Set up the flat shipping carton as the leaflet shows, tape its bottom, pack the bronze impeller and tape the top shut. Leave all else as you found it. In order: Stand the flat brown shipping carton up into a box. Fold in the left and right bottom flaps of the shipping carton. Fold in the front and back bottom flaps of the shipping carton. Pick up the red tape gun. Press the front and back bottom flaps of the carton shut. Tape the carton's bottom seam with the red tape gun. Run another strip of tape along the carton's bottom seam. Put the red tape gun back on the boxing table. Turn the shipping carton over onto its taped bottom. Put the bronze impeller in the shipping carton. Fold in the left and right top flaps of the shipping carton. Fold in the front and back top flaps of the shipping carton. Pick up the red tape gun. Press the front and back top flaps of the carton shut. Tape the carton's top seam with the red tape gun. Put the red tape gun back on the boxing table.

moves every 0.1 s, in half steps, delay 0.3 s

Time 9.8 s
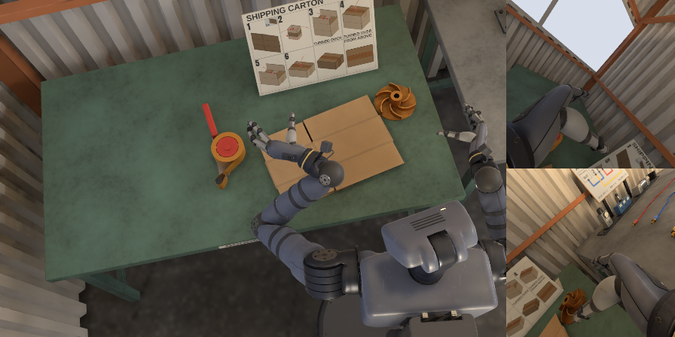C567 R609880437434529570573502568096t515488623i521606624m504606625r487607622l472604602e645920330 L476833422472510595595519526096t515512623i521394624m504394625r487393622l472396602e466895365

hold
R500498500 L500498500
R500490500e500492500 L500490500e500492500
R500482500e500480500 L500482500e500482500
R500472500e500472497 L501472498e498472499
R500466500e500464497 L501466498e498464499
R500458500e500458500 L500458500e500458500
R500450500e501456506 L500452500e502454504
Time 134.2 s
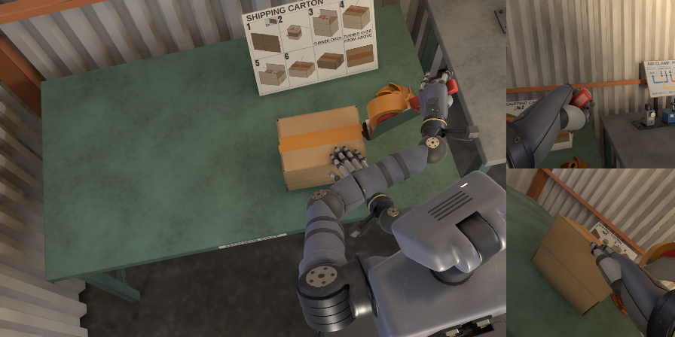C567 R528885393477588543458452577030t556604574i527643597m505654602r483645597l460623585e631847356 L597835442550556566529560426000t521429600i522424627m505468580r491472577l470407608e508826356

L496500502
Ri499492508
hold
Le495488509
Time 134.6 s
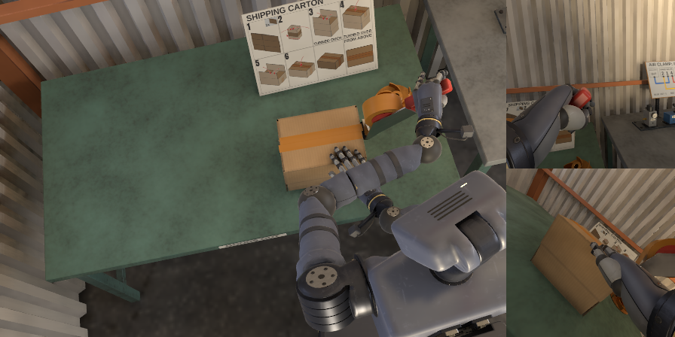C567 R528885393477588543458452577030t556604574i527643597m504654602r482645597l460622585e631847356 L594834441550556565529560426000t521429600i522424627m505468580r491472577l470407608e504825358

L496502502498500509500
L493502502498500512500e492478516
L494504501497500513500
L493504502e491480514
L494504501497502510500
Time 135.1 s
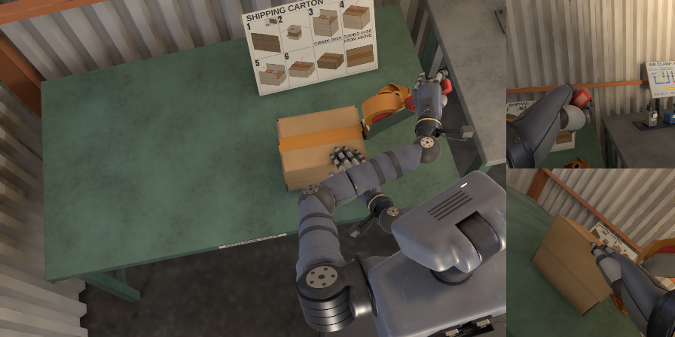C567 R528885393477588543458452577030t556604574i527643597m504653602r482645597l460622585e631847356 L594834441550557566529560426000t522429600i522424627m505468580r491472577l470407608e504824358

Ri499493508m499496505l500498503
hold
Rl500498502
Rm500496505
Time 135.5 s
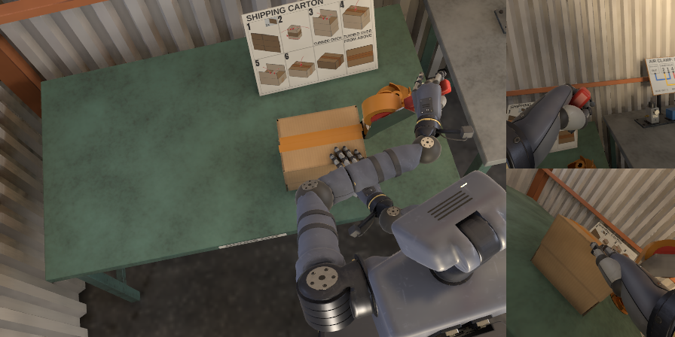C567 R528885393477588543458452577030t556604574i527643597m504653601r482645597l460622585e631847356 L593835441548559565527561425000t522429600i522424627m505468580r491472577l470407608e502821360

Ri499493507
Rm500497504 L496500502499500507500
L494502501498500509500
Ri500492508m500496505 L494504501498500512500
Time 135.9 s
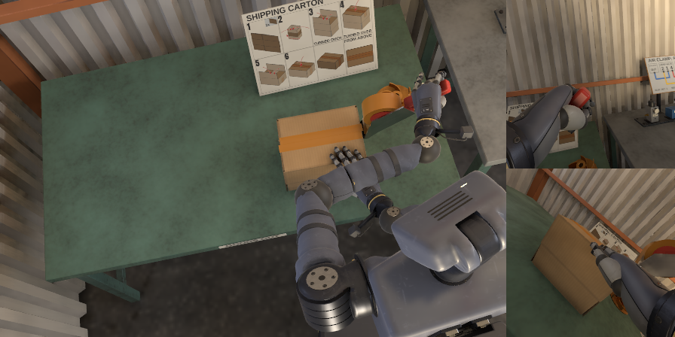C567 R528885393477588543458452577030t556604574i527644597m504654602r482645597l460623585e631847356 L593835441547560565526561425000t522429600i522424627m505468580r491472577l470407608e502821360

Rr501495506 L493504502497500513500
L493504502
Rm500496504 L494502501498502509500
L494502501
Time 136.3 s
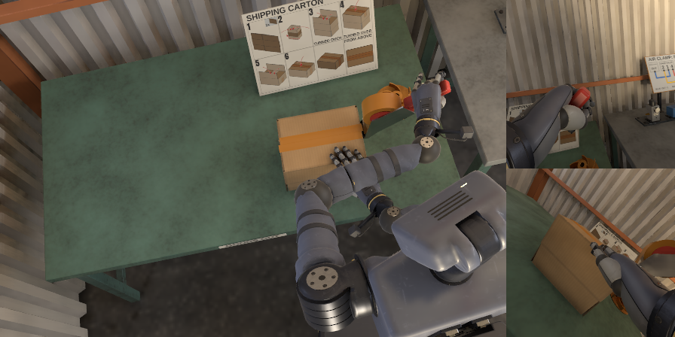C567 R528885393477588543458452577030t556604574i527644597m504654602r482645597l460623585e631847356 L593835441546560565525561425000t522429600i522424627m505468580r491472577l470407608e502821360

Rm500496503r501496505l501499503 L496500502499500507500
Rm500497503
Rm500495504r501494506
Rr501491508l500499501
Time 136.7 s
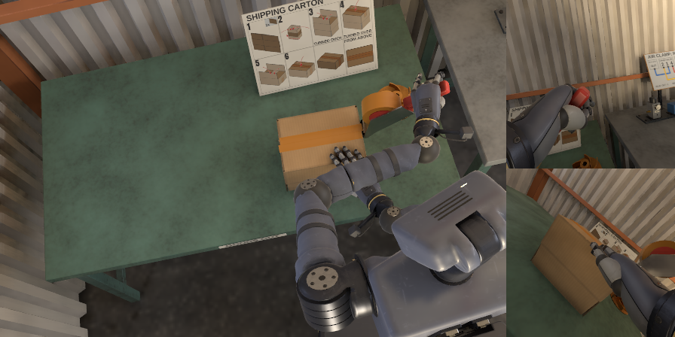C567 R528885393477588543458452577030t556604574i527643597m504654602r482645598l460623585e631847356 L592836441545562564523562425000t522429600i522424627m505468580r491472578l470407608e501820361

Rr501492508 L494500501498500509500
Ri499492508m500495505r501495504l500499501 L494502501
Rl500499502 L493504502498500512500
L492504501497502513500
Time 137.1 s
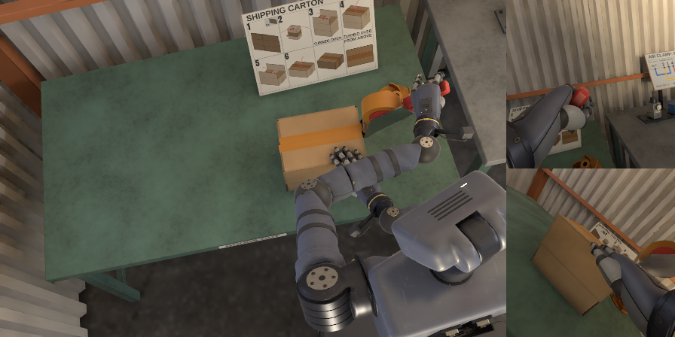C567 R528885393477588543458452577029t556604574i527643597m504653601r483645598l460623585e631847356 L592836441544562565523562425000t522429600i522424627m505468580r491472578l470407608e502820361

Rm500496505r501494506l500499501 L492502501497502513500
Rl500497503 L492504501498500512500
L493502502
Rm500495506l500499501
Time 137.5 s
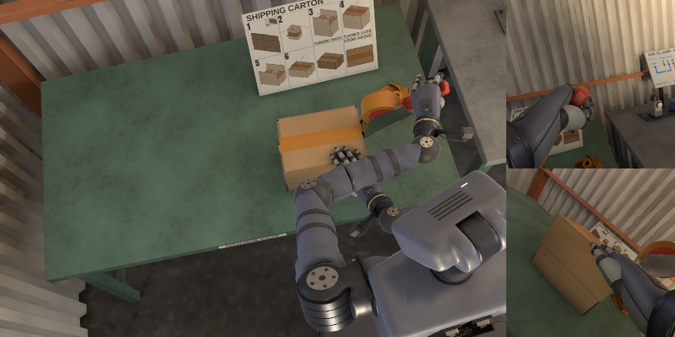C567 R528885393477588542458452577029t556604574i527643597m504653601r483645597l460623585e631847356 L592837441543564564521562425000t522429600i522423627m505468580r491472579l470407608e501820361

Rl500499501
hold
Rm500496505
hold
Rr500495507 L492502501498500512500
L490504500499500514500
Rm500496504r500495506 L489506501497502516500
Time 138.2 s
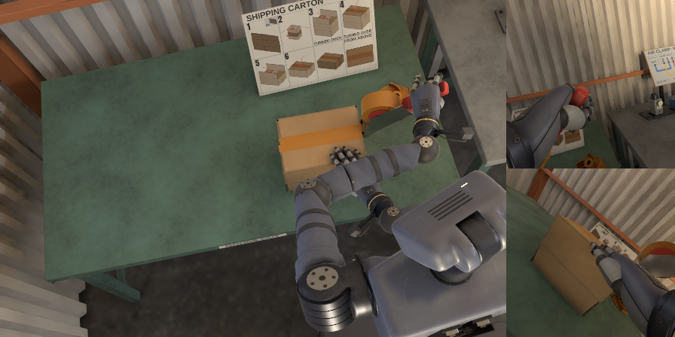C567 R528885393477588542458452577030t556604574i527643597m504654602r483644597l460623585e631847356 L591837441542564564521562424000t522429600i522423627m505468580r491472580l470407608e501820361

Rr500494506 L489504504497502516500
Rr500493507 L489502504
Rr500495505 L490502502
Rm500496505
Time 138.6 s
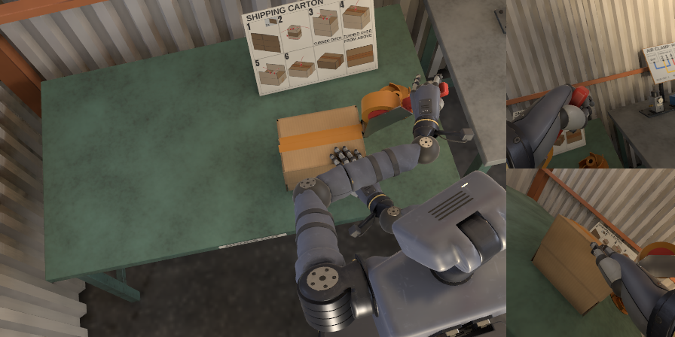C567 R528885393477588542458452577030t556604574i527643597m504654602r482645598l460623585e631847356 L591838441540566564518562424000t522429600i521423627m505468580r491472581l470407608e501820361

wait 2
Rm500496504 L490504502
Rm500497503 L490508502
L490516502498500512500
Ri499492509m500495505 L492520504
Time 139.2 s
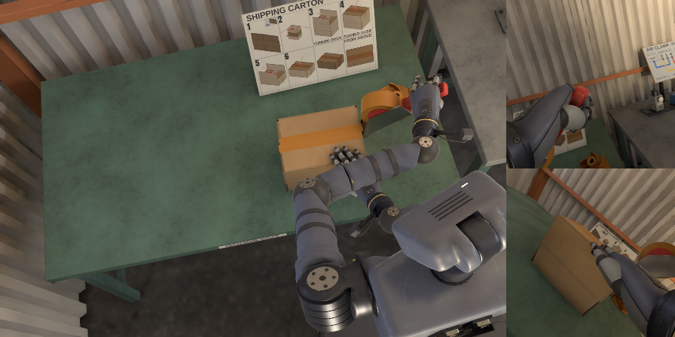C567 R528885393477588542458452577030t556604574i527643597m504654602r482645597l460623585e631847356 L591838441539566564518562424000t522428600i521422627m505468580r491472581l470407608e501819361

L493522502e502494504
Rl500498502 L493522502
L490518502
L492514501
